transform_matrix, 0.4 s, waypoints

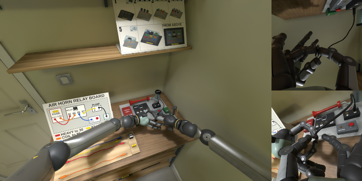R 580 -253 169, 81 43 -40, 26 -87 -42, 24, tips 0 -22 145, 23 103 129, 0 20 146, -23 100 131. L 587 -243 149, 24 -93 -29, 96 18 23, 4, tips 0 13 129, 23 -77 145, 0 -8 131, -23 -77 145. Base. Camera 138 -18 791, 75 -14 -64, -18 -98 0
right matrix: 0.531 0.260 0.807 0.580 -0.233 -0.871 0.433 -0.253 0.815 -0.418 -0.402 0.169; gripper: 0.024; thumb: 0.000 -0.022 0.145; index: 0.023 0.103 0.129; middle: 0.000 0.020 0.146; ring: -0.023 0.100 0.131
left matrix: 0.163 0.957 0.239 0.587 0.330 0.175 -0.928 -0.243 -0.930 0.230 -0.287 0.149; gripper: 0.004; thumb: 0.000 0.013 0.129; index: 0.023 -0.077 0.145; middle: 0.000 -0.008 0.131; ring: -0.023 -0.077 0.145
base: 0.000 0.000 0.000

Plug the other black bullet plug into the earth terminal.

right matrix: 0.538 0.256 0.803 0.580 -0.235 -0.870 0.434 -0.253 0.809 -0.422 -0.408 0.170; gripper: 0.014; thumb: 0.000 -0.017 0.145; middle: 0.000 0.016 0.146; ring: -0.023 0.103 0.129
left gripper: 0.000; thumb: 0.000 0.009 0.127; middle: 0.000 -0.001 0.127
